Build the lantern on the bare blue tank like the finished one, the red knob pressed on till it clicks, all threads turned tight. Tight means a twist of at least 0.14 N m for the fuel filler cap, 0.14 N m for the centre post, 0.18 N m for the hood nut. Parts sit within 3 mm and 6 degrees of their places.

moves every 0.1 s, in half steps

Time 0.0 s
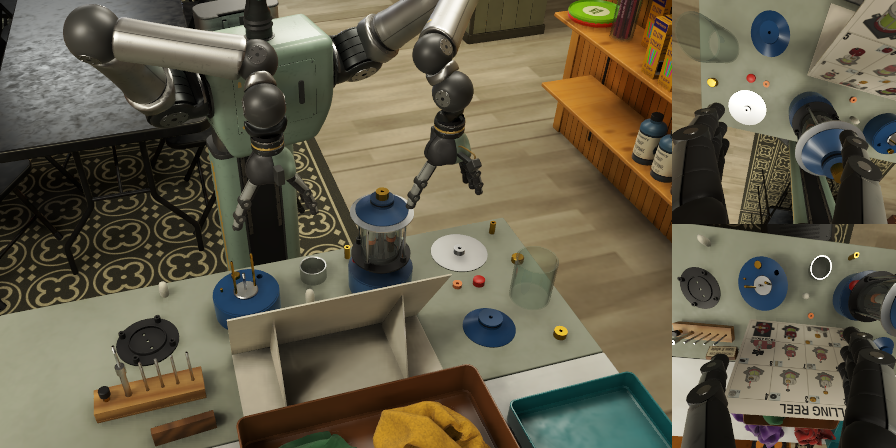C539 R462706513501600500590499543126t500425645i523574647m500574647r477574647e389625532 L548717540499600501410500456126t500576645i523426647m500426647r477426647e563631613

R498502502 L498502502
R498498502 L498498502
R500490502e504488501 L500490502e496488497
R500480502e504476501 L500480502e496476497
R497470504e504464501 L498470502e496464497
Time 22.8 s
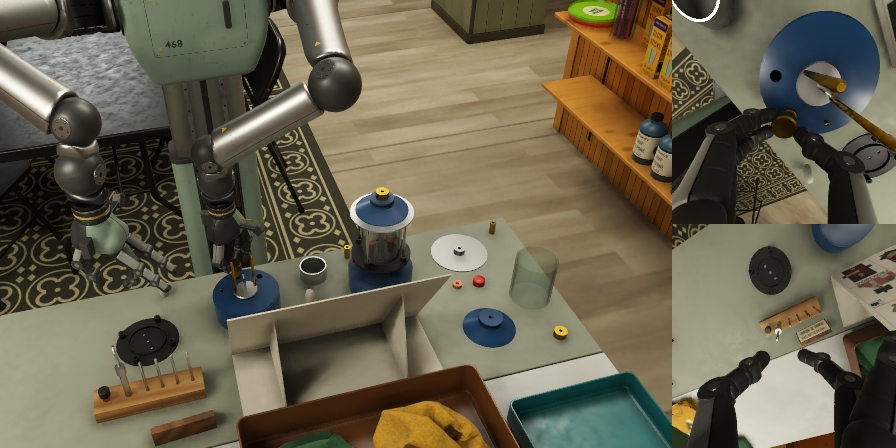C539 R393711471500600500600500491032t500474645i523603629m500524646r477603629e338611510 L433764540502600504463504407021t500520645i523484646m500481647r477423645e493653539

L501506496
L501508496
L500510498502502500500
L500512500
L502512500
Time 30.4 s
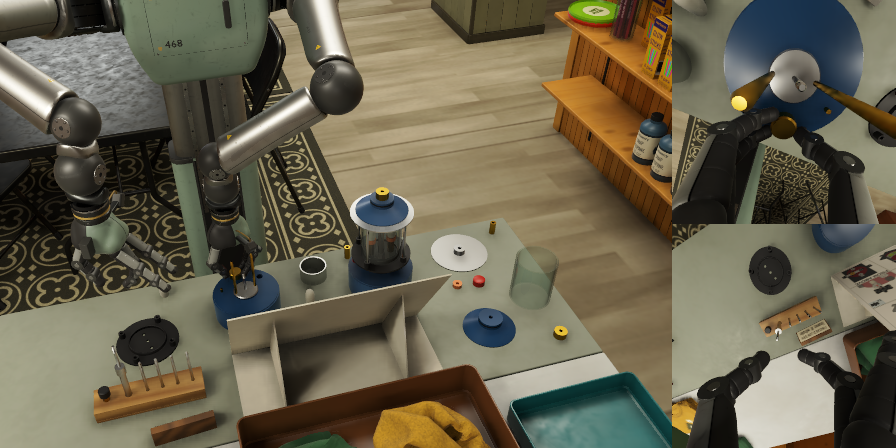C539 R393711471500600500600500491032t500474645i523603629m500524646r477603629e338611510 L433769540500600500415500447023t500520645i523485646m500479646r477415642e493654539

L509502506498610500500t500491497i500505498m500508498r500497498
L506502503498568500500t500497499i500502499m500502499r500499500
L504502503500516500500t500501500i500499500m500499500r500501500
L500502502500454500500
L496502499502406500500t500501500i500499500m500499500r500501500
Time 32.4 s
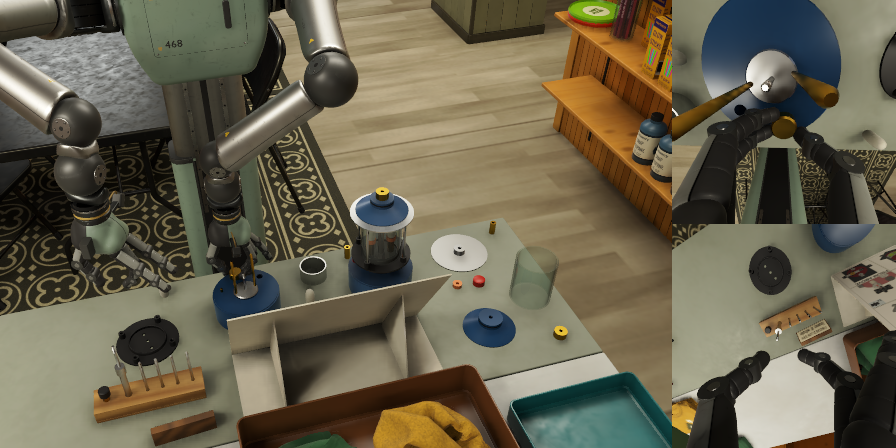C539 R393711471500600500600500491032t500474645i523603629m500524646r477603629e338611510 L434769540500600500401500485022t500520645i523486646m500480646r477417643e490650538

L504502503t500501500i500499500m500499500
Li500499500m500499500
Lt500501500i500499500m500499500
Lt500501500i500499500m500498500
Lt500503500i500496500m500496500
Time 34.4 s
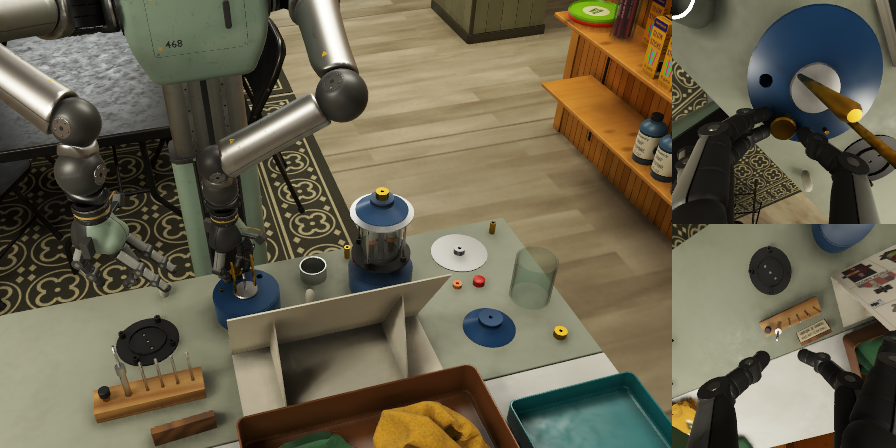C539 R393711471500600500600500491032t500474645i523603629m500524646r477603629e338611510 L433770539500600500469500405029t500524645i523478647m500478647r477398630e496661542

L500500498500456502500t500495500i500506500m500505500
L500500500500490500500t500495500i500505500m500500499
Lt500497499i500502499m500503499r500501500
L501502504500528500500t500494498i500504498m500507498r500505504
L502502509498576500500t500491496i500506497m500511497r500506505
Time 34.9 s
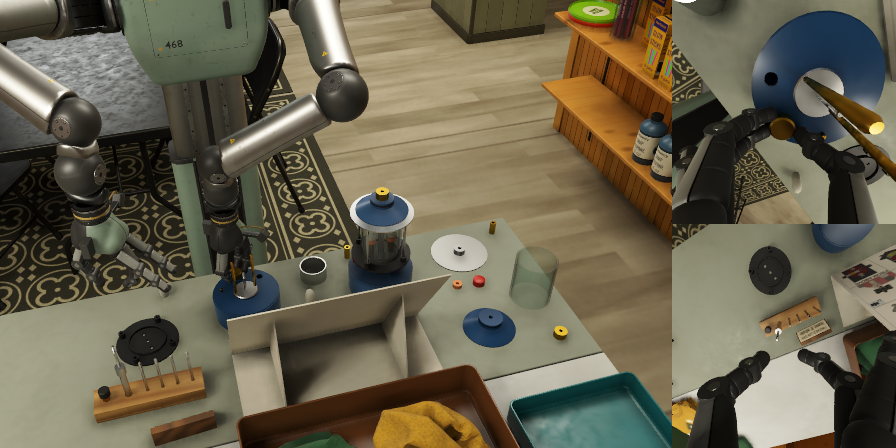C539 R393711471500600500600500491032t500474645i523603629m500524646r477603629e338611510 L433770538500600500473500404025t500520645i523483646m500477647r477400631e496661542

L504502509498608500500t500493497i500504498m500509497r500506505
L506502509498618500500t500491497i500505499m500510498r500506505
L507502507498618500500t500490497i500505499m500511497r500507505
L509502506498620498500t500489496i500505499m500512497r500507504
L509502506500592498500t500494498i500502499m500506498r500502501
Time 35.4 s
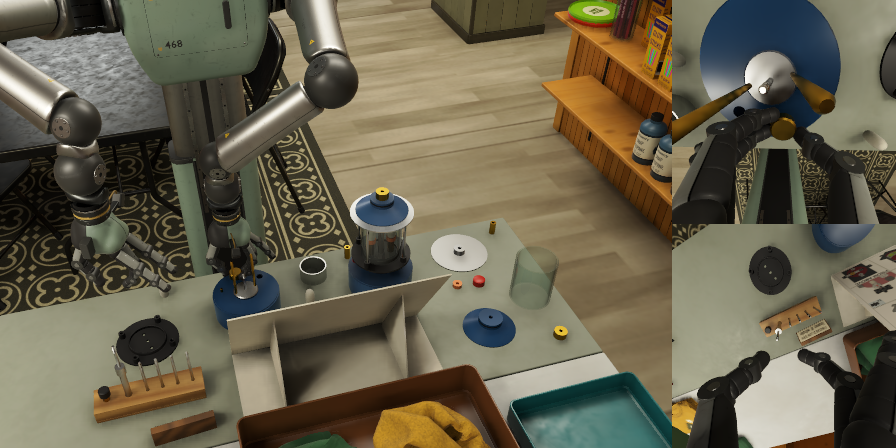C539 R393711471500600500600500491032t500474645i523603629m500524646r477603629e338611510 L434770540500600500401500486023t500520645i523486645m500479647r477410639e491651538

L506502503500544500500t500500499i500499500m500499500r500496497
L502500502500486500500t500501500
L500500500500426500500i500498500m500499500
L496502499500392502500t500501500m500499500e520528510
L496502497500382502500i500498500m500498500
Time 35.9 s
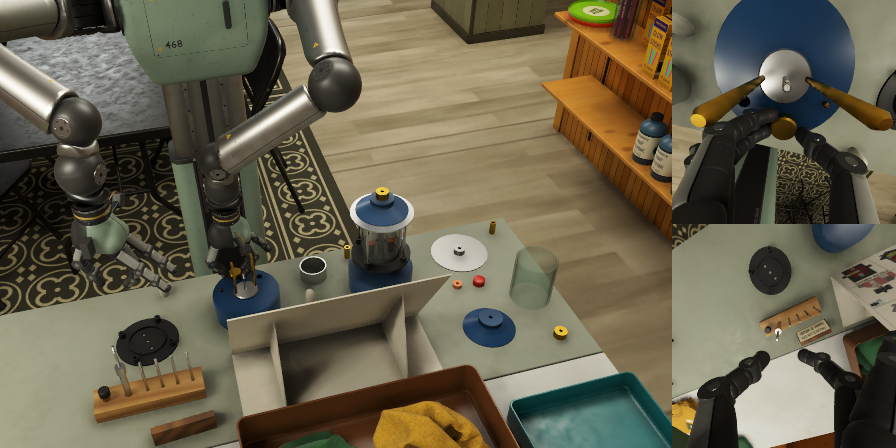C539 R393711471500600500600500492032t500474645i523603629m500524646r477603629e338611510 L433770539500600500418499443027t500522645i523484645m500477647r477405635e493654539

L497502495502380500500i500500501m500504500r500492494
L497502495502380500500m500506500
L497500495500408500500
L500500498500456500500t500497499m500502499r500499499
Lt500492498i500503499m500506497r500502502
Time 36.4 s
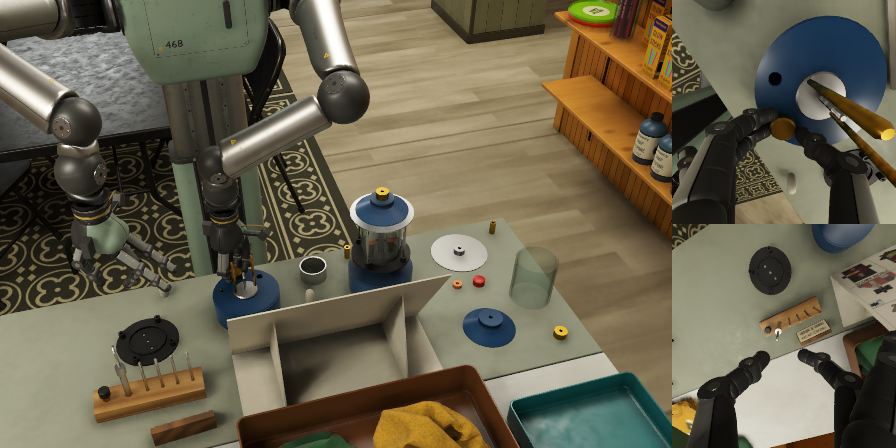C539 R393711471500600500600500492032t500474645i523603629m500524646r477603629e338611510 L433769538500600500479500402027t500522645i523484646m500478648r477398630e496662542

Lt500488496i500507497m500510496r500506505
L499502504498528502500i500507497m500511496r500506505
L501502506498574500500t500489496i500507497m500513496r500506505
L502502509498608500500t500492498i500505499m500511497r500506505e483456482
L504502509498620500500t500493498i500503499m500510497r500506505
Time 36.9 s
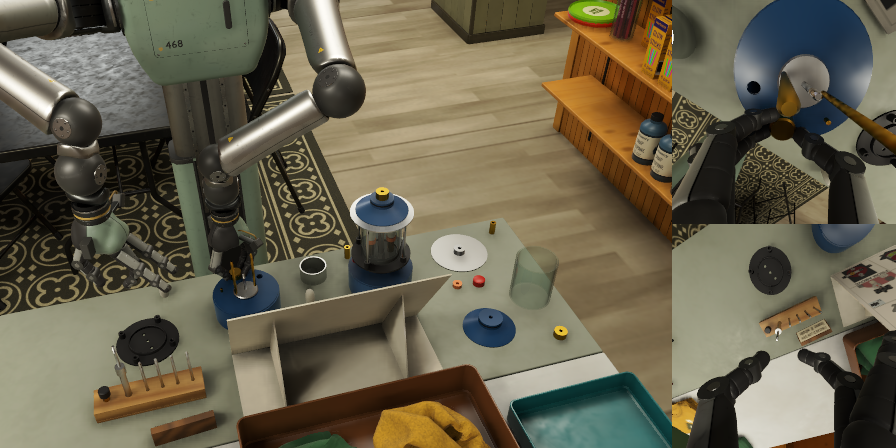C539 R393711471500600500600500491032t500474645i523603629m500524646r477603629e338611510 L433770539500600500438500422023t500519644i523486645m500478647r477405636e494658540

L507500507498620500500t500491497i500504499m500511497r500506504
L509502508500620498500t500490496i500505498
L509502506500590498500t500495498i500503499m500506498r500499500
L506502503500544500500t500499500i500499500m500499500r500494496
L504502503500484500500t500501500
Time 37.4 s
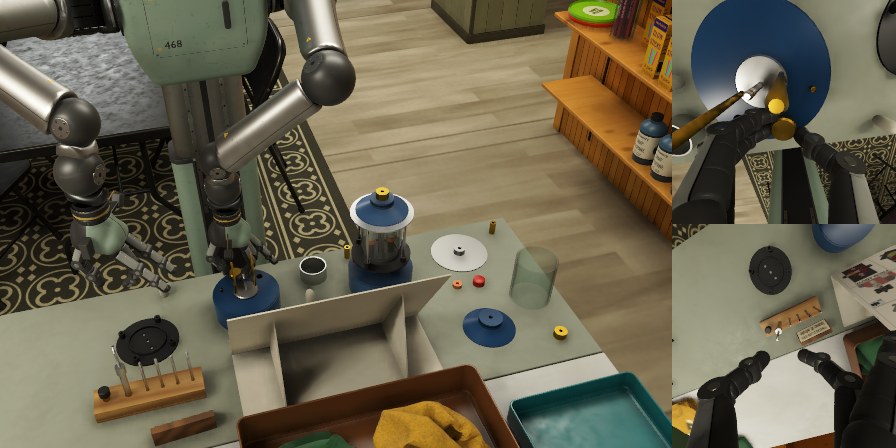C539 R393711471500600500600500491032t500474645i523603629m500524646r477603629e338611510 L434770540500600500400500495025t500520644i523486645m500478647r477409639e490649538

L500500500500426500500m500499500
L496502499500392500500t500501500i500499500m500499500
L497502495500382502500i500498500m500498500e520532512
L497502495500380502500t500501500i500497501m500504500r500490492
L497500495502380500500m500506500
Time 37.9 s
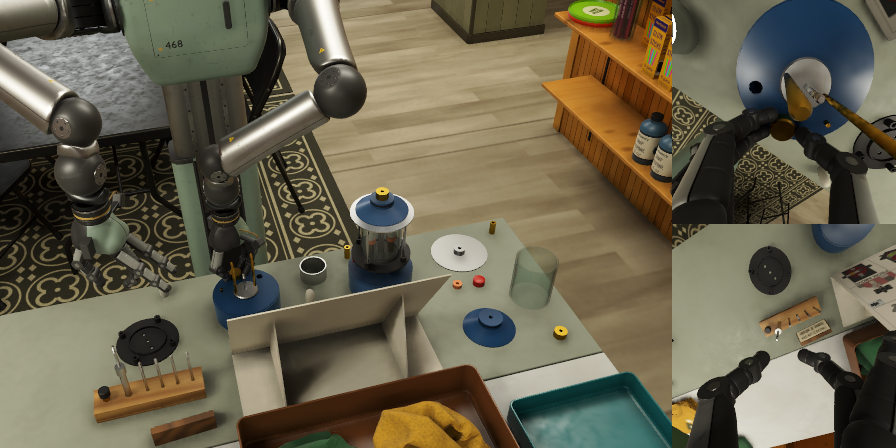C539 R393711471500600500600500492032t500474645i523603629m500524646r477603629e338611510 L433770539500600500450500413028t500522645i523483646m500477647r477404635e495658540

L496500497502408500500i500498501m500502500
L500502498500454500500t500496499i500502499m500503498r500497497
L500502500t500491497i500506498m500507497r500501501
Lt500487496i500509497m500511496r500505504
L499500504498528500500t500493498i500505499m500507498r500507505
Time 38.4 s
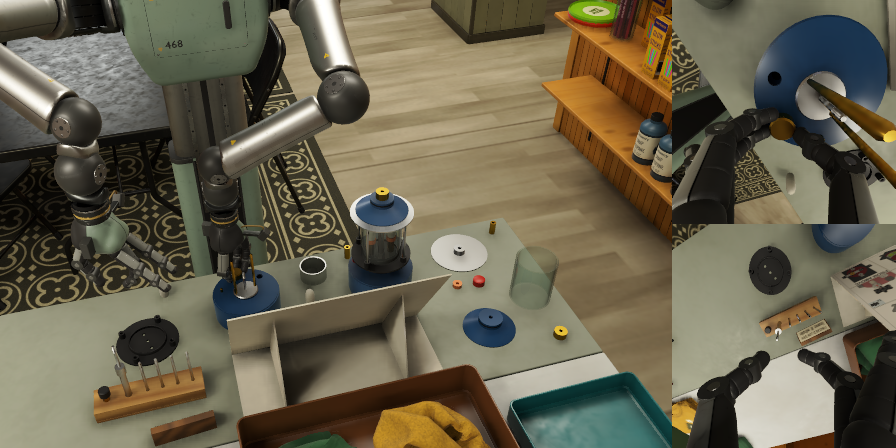C539 R393711471500600500600500491032t500474645i523603629m500524646r477603629e338611510 L433770538500600500478500402024t500519644i523485645m500478647r477403634e496662542

L501500506498576500500m500508498r500507505
L504502509498608500500r500507505
L506502509500618500500t500493498m500509498r500507504e485450483
L507502507500620500500t500492497i500505498m500510497r500507504
L509502506498618500500t500490497i500506498m500510497r500506504
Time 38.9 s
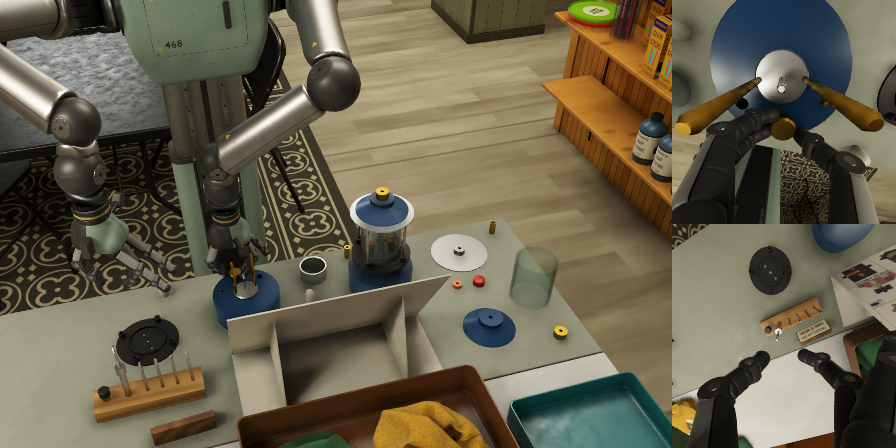C539 R393711471500600500600500491032t500474645i523603629m500524646r477603629e338611510 L434770539499600500406500466024t500520644i523486645m500478647r477414641e492653539

L509502506498592500500t500495498i500503499m500505498r500500501
L506502503500546500500t500499500i500499500m500499500r500496498
L502502502500486500500t500501500
L498500500500426500500i500498500m500499500r500497497
L496500497500390500500t500501500i500498500m500499500
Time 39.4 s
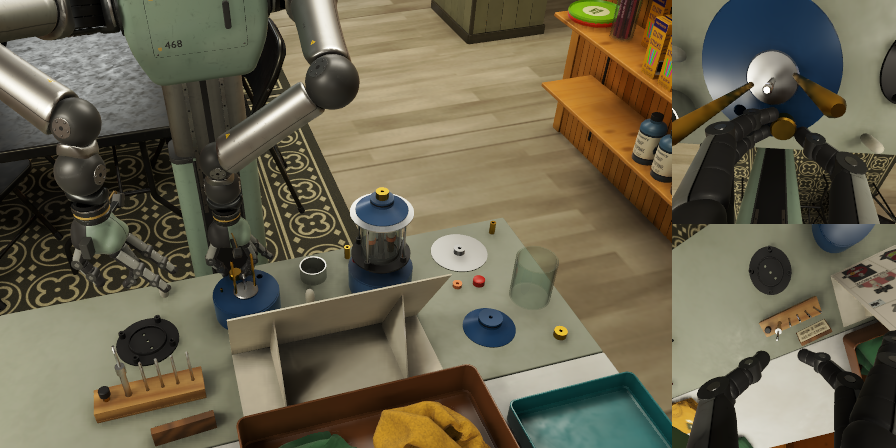C539 R393711471500600500600500491032t500474645i523603629m500524646r477603629e338611510 L434770539500600500407500462027t500521645i523485645m500477647r477413641e492652538

L496502497502380500500t500501500i500498500m500498500r500497498
L496502497502380502500i500499501m500504500r500484488
L497502495500382502500i500500501m500505500e516530513
L499502496500408500500
L500500498500456500500t500498500m500502499
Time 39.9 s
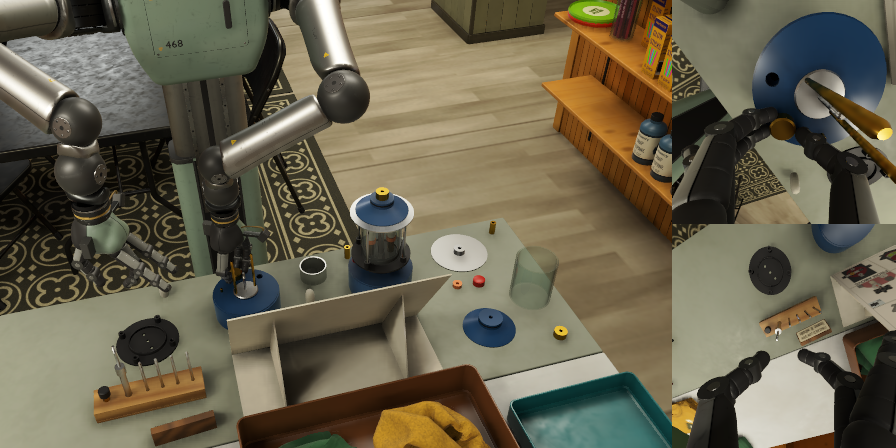C539 R393711471500600500600500492032t500474645i523603629m500524646r477603629e338611510 L433770538500600500478500402027t500522645i523484646m500477647r477400631e496662542

L500500500t500493498i500504499m500506498r500499499
Lt500489496i500507497m500510496r500504503
L499502504500528500500t500489496i500508497m500511496r500507506
L501502506500574500500t500489496i500508497m500512496r500507506
L504502509498608500500r500505504
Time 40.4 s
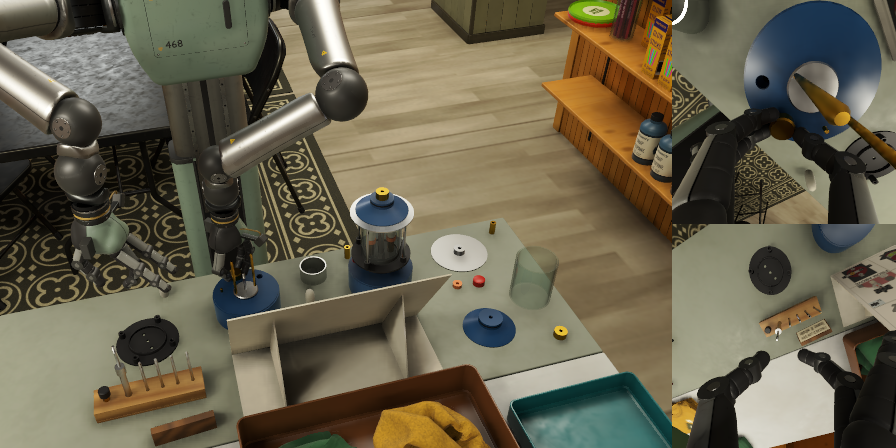C539 R393711471500600500600500491032t500474645i523603629m500524646r477603629e338611510 L433770539499600500446500416023t500519644i523486645m500478646r477407637e496660541

L506502509498618500500m500511497r500504503
L509502508498618498500r500503502e479454484
L509502506498620498500e477448483
L509502504500592500500t500495499i500503499m500505499
L507502503500546500500t500499500i500499500m500499500r500498499
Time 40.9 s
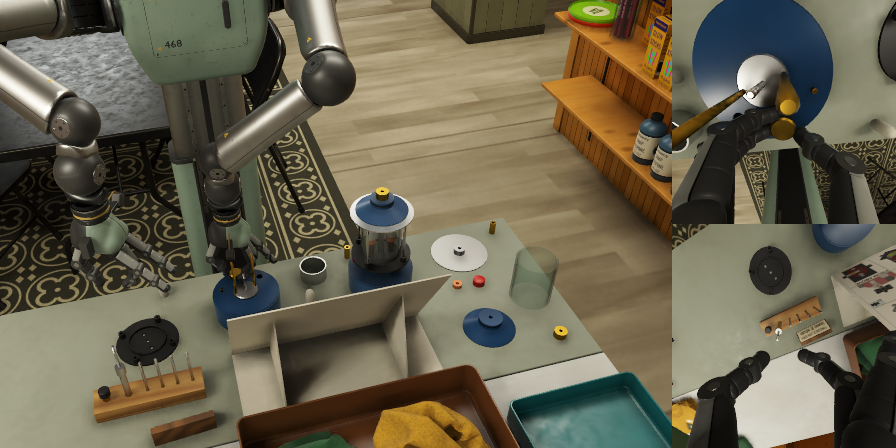C539 R393711471500600500600500491032t500474645i523603629m500524646r477603629e338611510 L434770540500600500400500495024t500520644i523486645m500478646r477411640e490650538

L504502501500484500500t500501500
L500502500500426500500i500499500m500499500
L496502497500392500500t500500499i500499500m500499500
L494502497500380500500t500500499i500498500m500498500
L497500495500380502500t500503499i500496500m500496500
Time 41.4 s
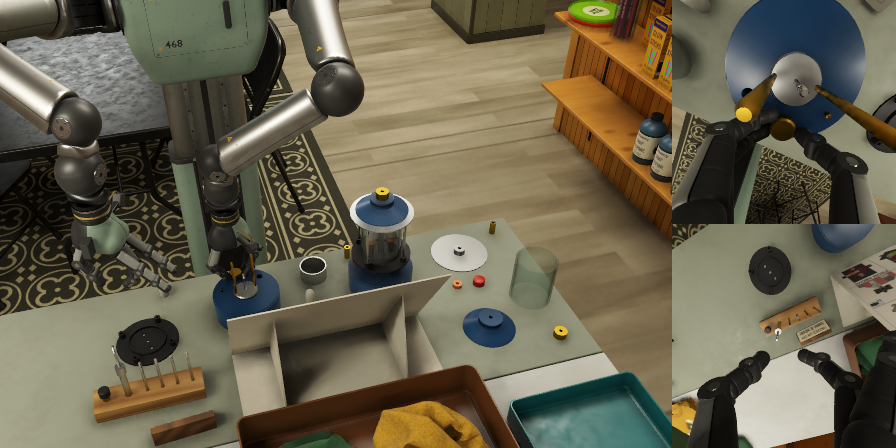C539 R393711471500600500600500492032t500474645i523603629m500524646r477603629e338611510 L433770539500600500425500434028t500522644i523484646m500476646r477410639e494657540

L497500495500380502500e518530514
L499502496502408500500t500503500i500496500m500498500r500497498
L500502500502454500500t500502501i500494501r500494496
Lt500502501m500501500r500495496
Li500496501m500502500r500495496
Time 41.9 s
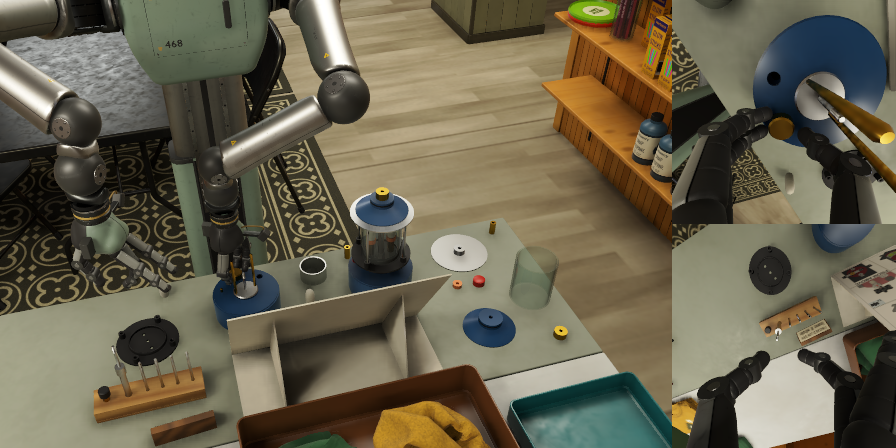C539 R393711471500600500600500492032t500474645i523603629m500524646r477603629e338611510 L433770538500600500480500402034t500525644i523477646m500474646r477407637e497662542

hold
L501502504t500498500i500503500m500503500r500490492
L501502506t500496500i500505500m500505500
hold
Lt500496500i500505500m500505500
Lt500496501i500504500m500499500
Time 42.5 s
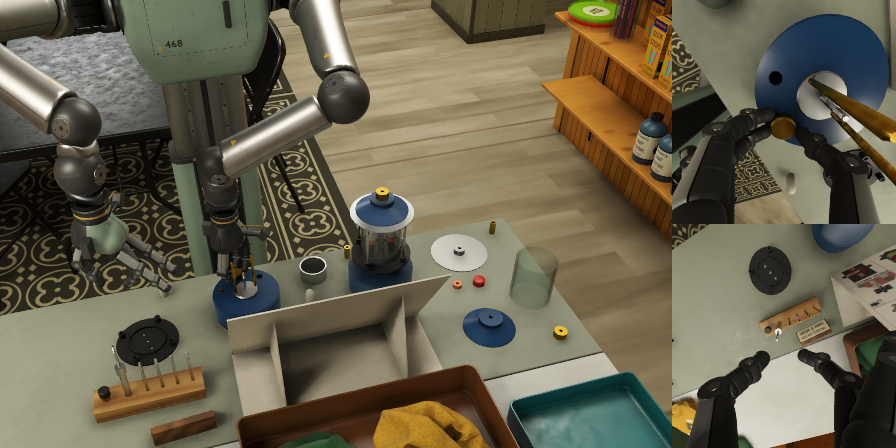C539 R393711471500600500600500491032t500474645i523603629m500524646r477603629e338611510 L433770538500600500480500402027t500522644i523481647m500478647r477399630e497662542

L502502502498502500500m500499500
L504502503498528500500t500499500i500501500m500503500
L503502507500574500500t500497498i500503498m500507498r500502501
L504502509500606500500t500496498i500503499r500506505
L506502509498618500500t500495498i500503499r500508506
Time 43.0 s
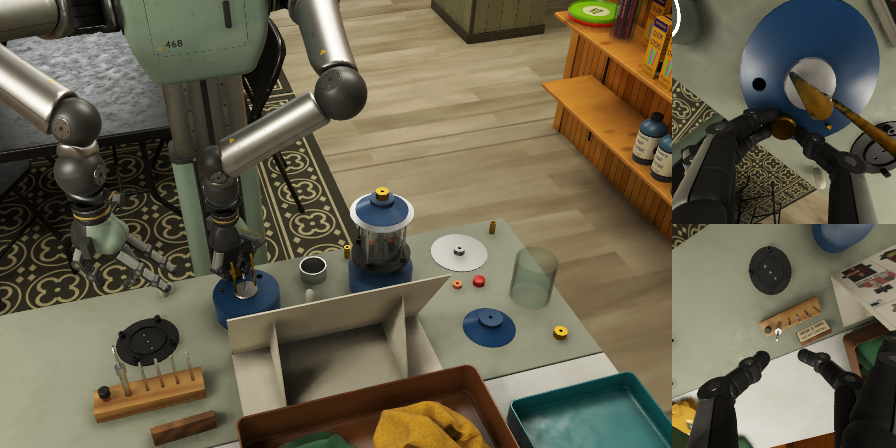C539 R393711471500600500600500491032t500474645i523603629m500524646r477603629e338611510 L433770539500600500438500421024t500521645i523485646m500479647r477402633e495658541

L507502507498620500500t500493497r500507505e481454484
L509502508498620498500t500492497i500503499m500506498r500504503e477450483
L509502506498592500500t500491497i500504499m500507498r500501501e482460488
L506500503500546500500t500490496i500505498m500508498r500499500e495478495
Lt500488496i500505498m500509498
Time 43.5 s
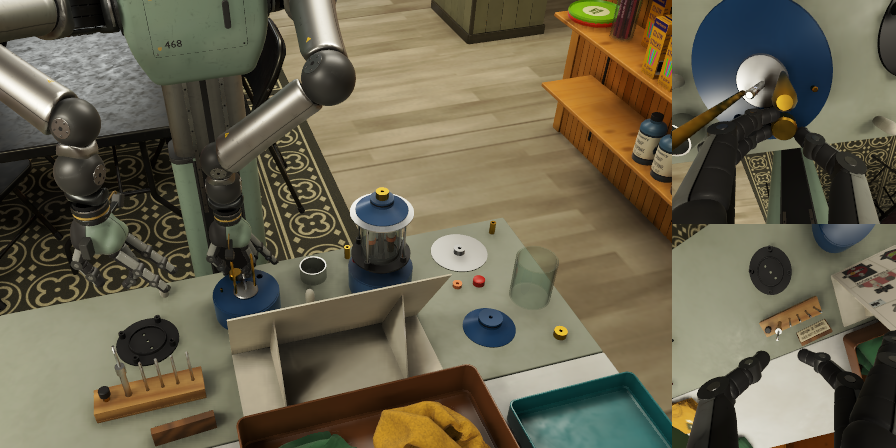C539 R393711471500600500600500491032t500474645i523603629m500524646r477603629e338611510 L434770540500600500400500497023t500521644i523486645m500480646r477411640e490649538

hold
Li500504499r500502501
Lt500494499i500502500m500504499r500501501
Lt500500499i500499500m500500499r500499500
Lt500501500m500499500r500499500
L504502503500498500500m500499500
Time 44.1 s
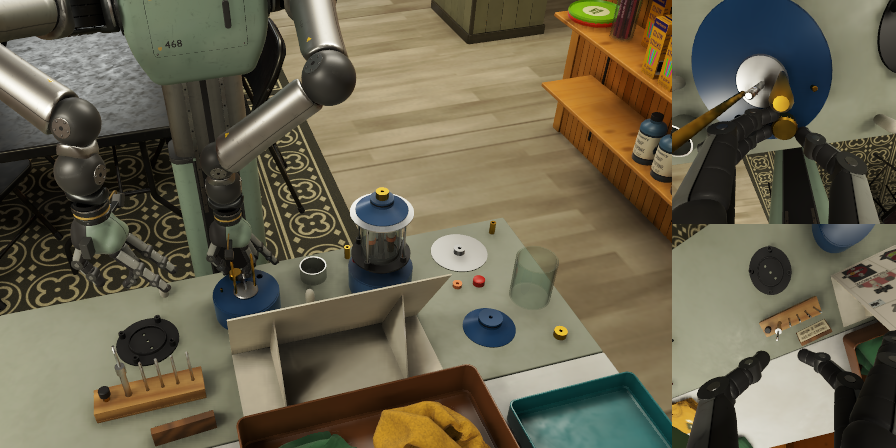C539 R393711471500600500600500492032t500474645i523603629m500524646r477603629e338611510 L434770540500600500400500497026t500522645i523486646m500479646r477411640e490649538

L500502502500472500500t500501500i500499500m500499500
L496500501500426500500i500498500m500498500
L494500497500392502500t500503500i500495500m500496500
L495502495500382502500t500504499i500495500m500497500
L497502493502380500500t500503500r500497498
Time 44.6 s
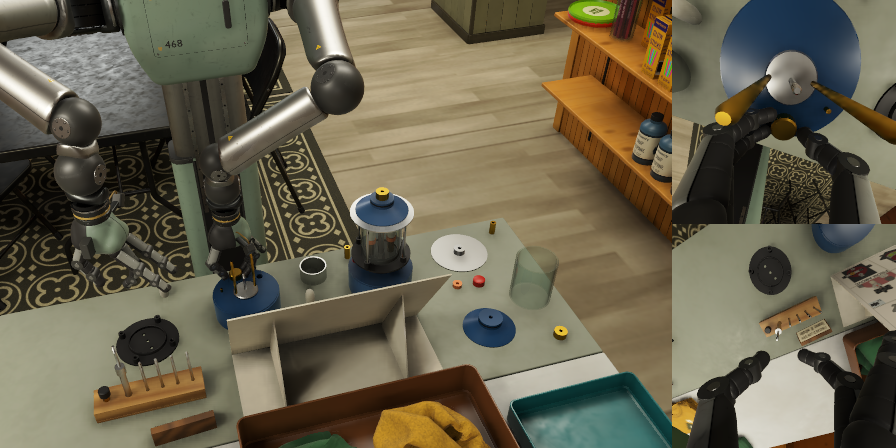C539 R393711471500600500600500492032t500474645i523603629m500524646r477603629e338611510 L434770539500600500418499443030t500524645i523483645m500477646r477411640e494657540

L497500493502380500500t500501500i500494501r500492494e516532513
L499500494500408500500
L498502500500454500500r500493495
Lr500494495
hold
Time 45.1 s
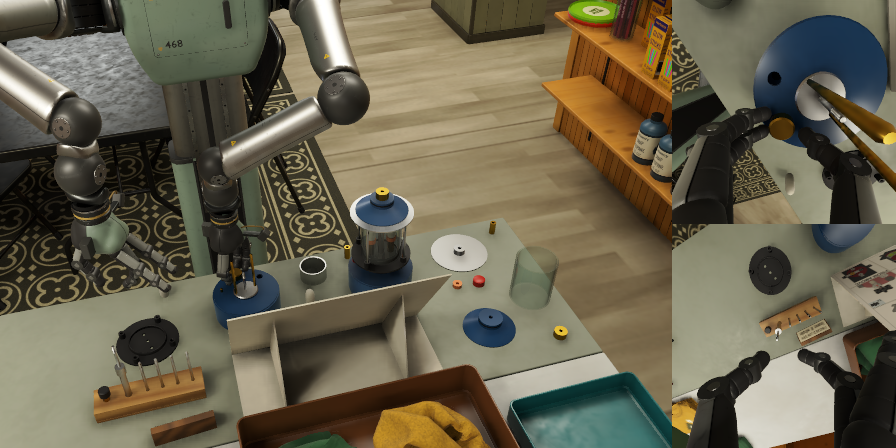C539 R393711471500600500600500491032t500474645i523603629m500524646r477603629e338611510 L433770538500600500480500402034t500526645i523477646m500475647r477402633e496663542

Li500499500r500497497
Lt500497500i500503500m500503500r500495495
L501502506t500496500i500504500m500505500
hold
Lt500496500i500504500m500499500
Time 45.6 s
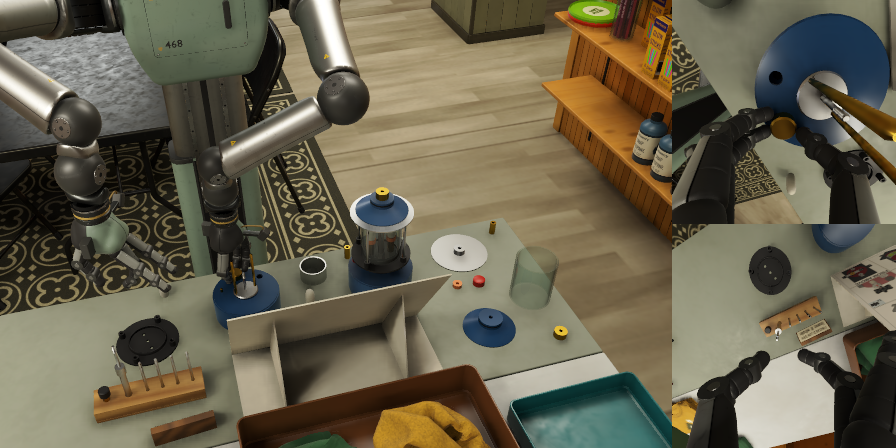C539 R393711471500600500600500491032t500474645i523603629m500524646r477603629e338611510 L433770539500600500480500402027t500523644i523480646m500478647r477402633e496663542

L502500502t500496500i500504500r500495496
L502500502498502502500
L503502505498528500500t500499500i500501500m500502500
L504502509500574500500t500495498i500503498m500507498r500499499
L504502511500608500500t500491497i500506498m500510498r500504503e485456483
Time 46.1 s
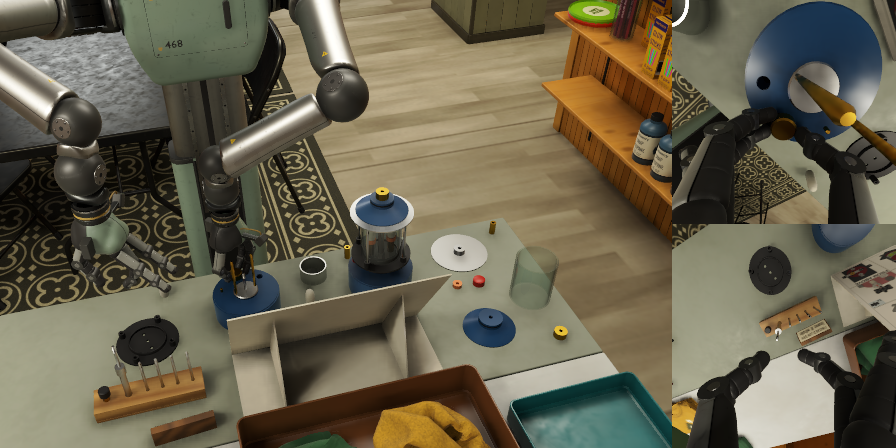C539 R393711471500600500600500491032t500474645i523603629m500524646r477603629e338611510 L433770539499600500447500415025t500521645i523484645m500478646r477399631e496661542

L504502511498618500500t500488495i500507497m500510497r500507506
L509502508498620498500r500508506
L509502508498618498500t500488496i500506499m500509498r500505504
L509500506500592500500r500504503
L507500503500546500500r500504503
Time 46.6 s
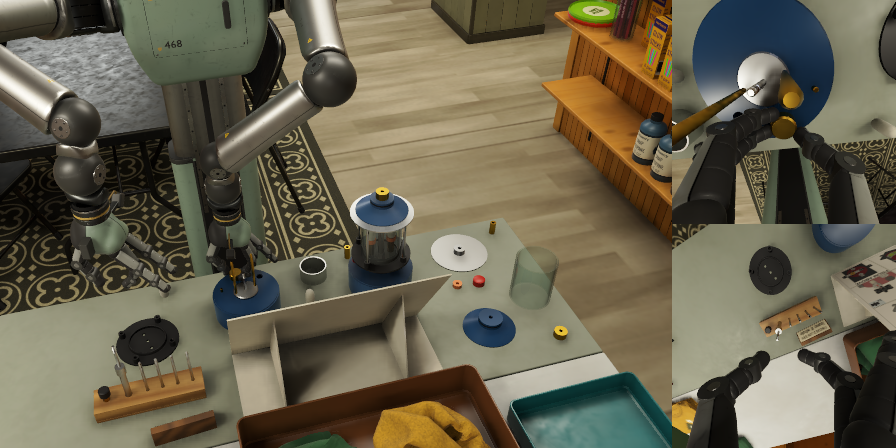C539 R393711471500600500600500491032t500474645i523603629m500524646r477603629e338611510 L434770540500600500400500492022t500520644i523485645m500480646r477409638e491650538

Li500506498m500509497r500502502
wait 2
Lt500494498i500503499m500504499
L504502503500498500500t500499500i500500501m500500501
Lt500501500i500499500m500499500
L502502502500490500500i500499500m500499500
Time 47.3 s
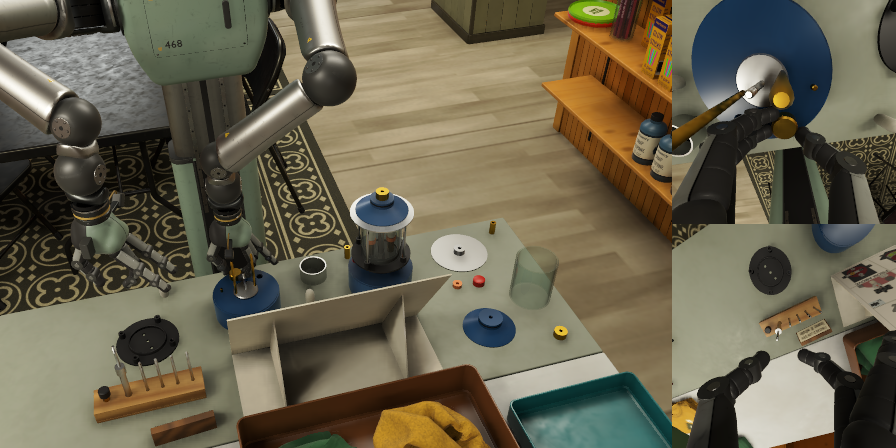C539 R393711471500600500600500492032t500474645i523603629m500524646r477603629e338611510 L434770540500600500400500496025t500522645i523485646m500479647r477412641e490650538

L498502502500448500500t500500499i500499500m500499500
L496502499500404500500t500501500i500498500m500498500
L497502495500384502500t500504500i500495500m500496500
L495500493502382502500t500504500e520530512
L497500493502380502500m500498500
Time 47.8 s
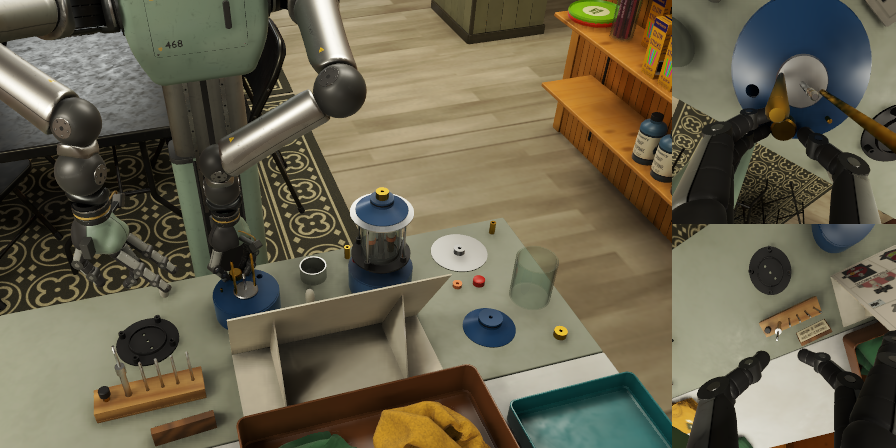C539 R393711471500600500600500491032t500474645i523603629m500524646r477603629e338611510 L433770539499600500441500419032t500525645i523481646m500476647r477412641e495658540

L497502493500388500500t500501500i500495500r500493495
L501502496500430500500r500491494
L500500500500474500500i500496501r500492495
Lr500495496
Lr500494495
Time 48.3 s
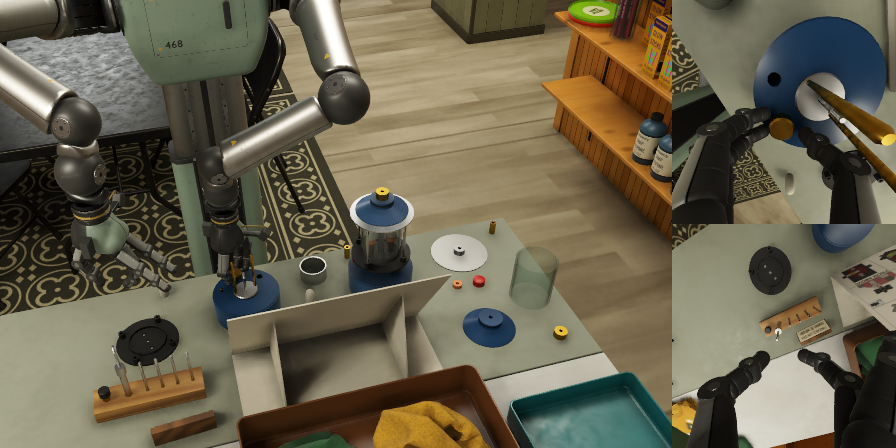C539 R393711471500600500600500491032t500474645i523603629m500524646r477603629e338611510 L433770538500600500480500402033t500526645i523476647m500475647r477405636e497663542

Lt500499500i500502500m500502500r500492493
L501502504t500495500i500505500m500506500r500492493
Li500506500m500502500
L503502505i500505500m500500499
Lt500495500i500505500m500499499
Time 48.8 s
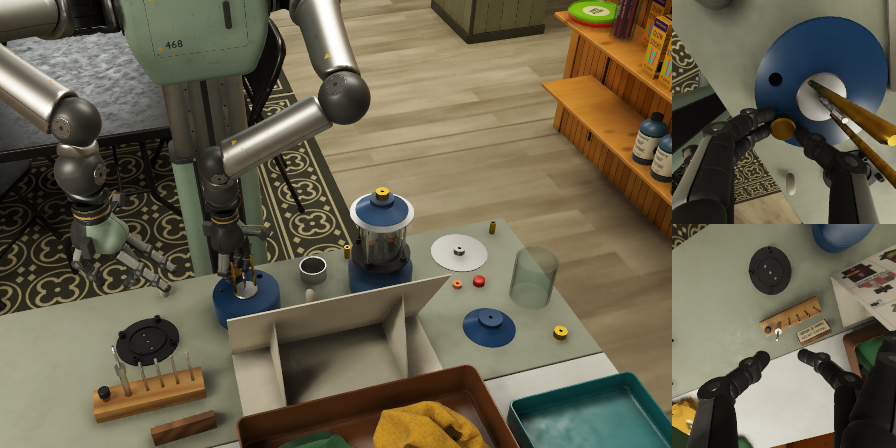C539 R393711471500600500600500491032t500474645i523603629m500524646r477603629e338611510 L433770538500600500480500402028t500522645i523481647m500477647r477401632e497663542

L502502502500502500500t500499499i500502499m500503499
L501502504500510500500t500495498i500504498m500506499r500499499
L503502507500550500500m500507499r500503502
L502502509498594500500r500505504
L504502509498614500500t500495499i500501500m500505499r500506504e485454483
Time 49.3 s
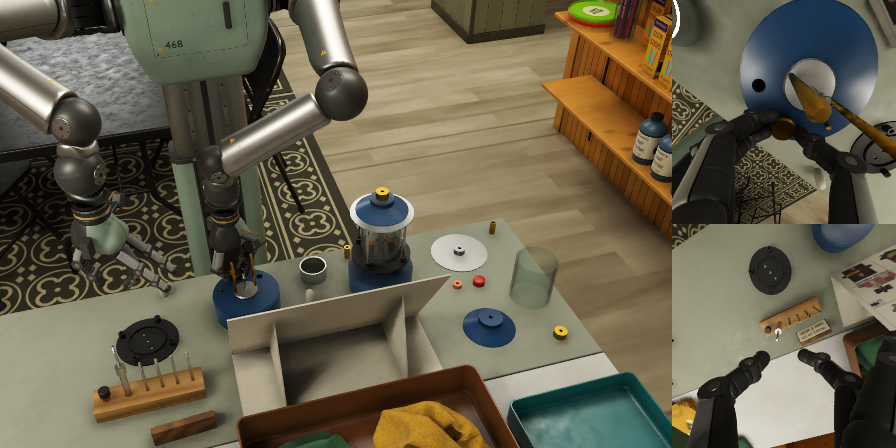C539 R393711471500600500600500491032t500474645i523603629m500524646r477603629e338611510 L433770539500600500438500422025t500521644i523485645m500479646r477407637e496660541

L508502510498618500500t500493498i500502500m500505499r500504503
L511502506498620500500t500492498m500505499
L509502508500612498500t500490497i500503499m500507498r500501500
L509502504500570498500t500489496i500505498
L506502503500526500500t500488496i500505498m500508498
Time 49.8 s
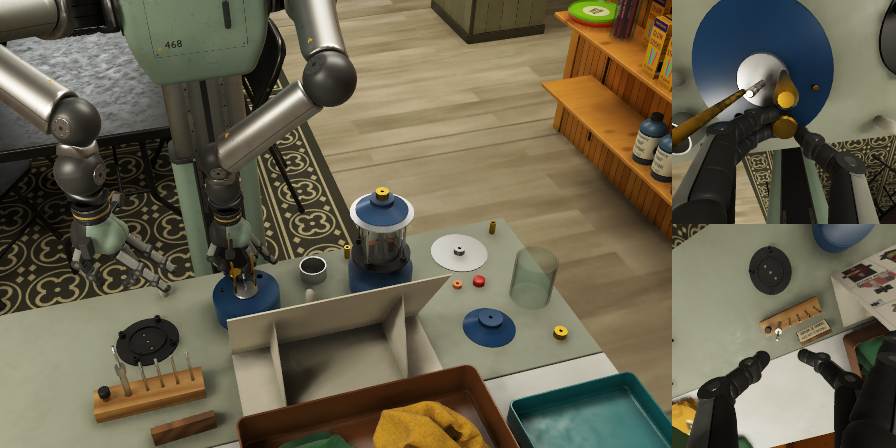C539 R393711471500600500600500491032t500474645i523603629m500524646r477603629e338611510 L434770540500600500400500497022t500521644i523486645m500481646r477414642e491650538

Li500506498m500507498
Lt500487496i500507498
Lt500490497i500505499m500506499r500496498
Lt500497499i500502500m500502500r500498499
Lt500501500i500499500m500499500r500499500
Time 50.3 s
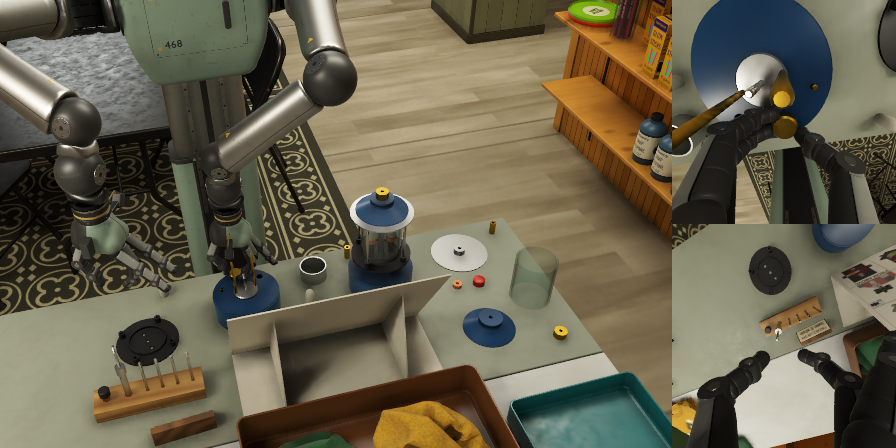C539 R393711471500600500600500492032t500474645i523603629m500524646r477603629e338611510 L434770540500600500400500497023t500521645i523485646m500480646r477414642e491650538

hold
L504502501500490500500t500501500i500499500m500499500
L500502500500448500500i500498500m500498500r500501501
L496502499500404500500t500502500i500495500m500496500r500498499
L495502495500384500500t500503499i500494500r500497498
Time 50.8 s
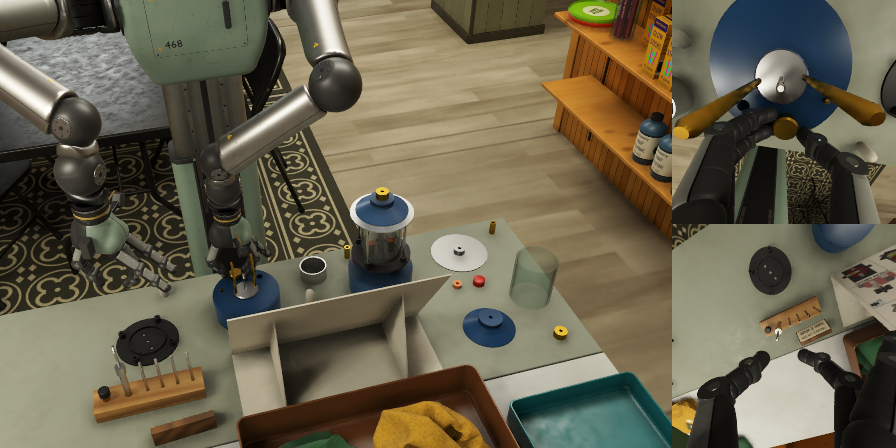C539 R393711471500600500600500491032t500474645i523603629m500524646r477603629e338611510 L434770540500600500412500452029t500524645i523482646m500478646r477414642e493654539

L495500495500382502500t500503499m500498500e518528512
L495500493500382502500i500496500r500496497
L497502493502388500500t500501500i500497500m500499500r500490493
L498502498502430500500i500497500r500491494
L498500500500474500500i500498501
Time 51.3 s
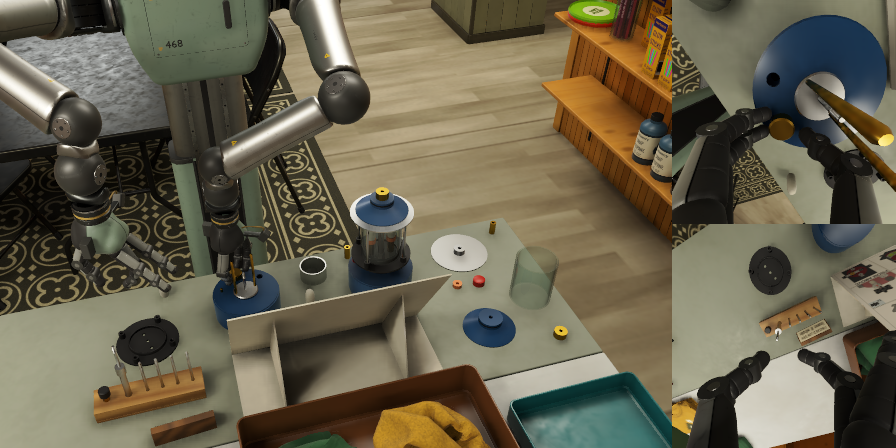C539 R393711471500600500600500491032t500474645i523603629m500524646r477603629e338611510 L433770538500600500478500402034t500526644i523477646m500475646r477410639e497662542

Lr500494496
Lr500494496
L502502502i500501500m500501500r500491492
L501502504t500496500i500504500m500505500
L501502506i500505500
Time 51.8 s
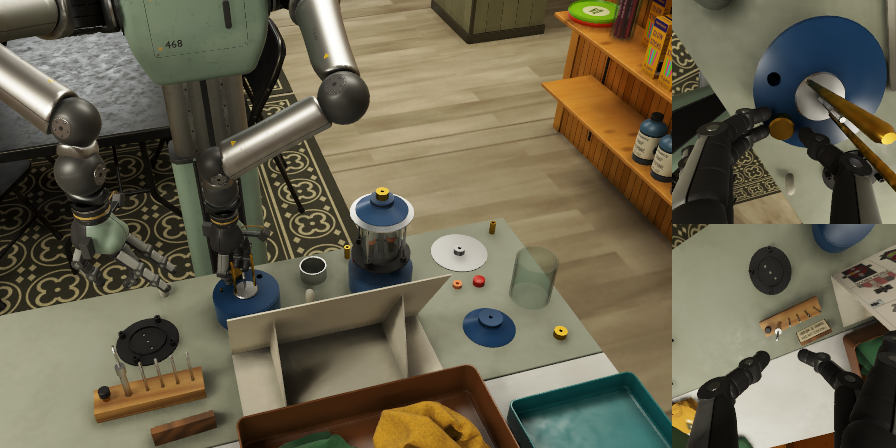C539 R393711471500600500600500491032t500474645i523603629m500524646r477603629e338611510 L433770538500600500480500402031t500525644i523478646m500476647r477399631e497662542

Lm500501500
Lt500496500i500505500m500499500
Lt500496501i500504500m500498500
L502502502500510502500
L503502505498552500500t500496500
